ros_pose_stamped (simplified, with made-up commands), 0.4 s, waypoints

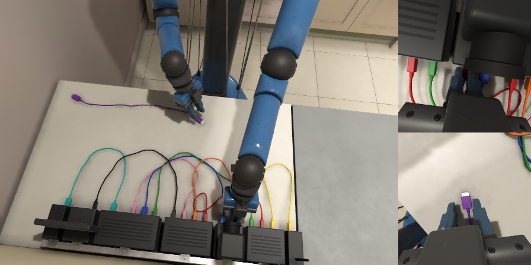R 397 -63 44, 21 36 -91, 86 -51 0, 29. L 743 92 39, 42 0 -91, 1 -100 0, 10. Base. Camera 850 -33 888, -41 -2 -91, -11 99 3
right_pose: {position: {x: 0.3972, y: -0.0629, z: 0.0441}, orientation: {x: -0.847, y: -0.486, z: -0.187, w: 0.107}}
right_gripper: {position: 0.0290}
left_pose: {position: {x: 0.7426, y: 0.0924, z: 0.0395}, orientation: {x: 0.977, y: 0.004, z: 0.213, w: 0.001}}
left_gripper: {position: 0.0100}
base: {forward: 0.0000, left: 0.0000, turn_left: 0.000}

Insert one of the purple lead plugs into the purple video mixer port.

right_pose: {position: {x: 0.3997, y: -0.0636, z: 0.0177}, orientation: {x: -0.849, y: -0.482, z: -0.188, w: 0.109}}
left_pose: {position: {x: 0.7398, y: 0.0921, z: 0.0398}, orientation: {x: 0.975, y: 0.004, z: 0.221, w: 0.001}}
left_gripper: {position: 0.0000}
base: {forward: 0.0016, left: 0.0000, turn_left: 0.000}
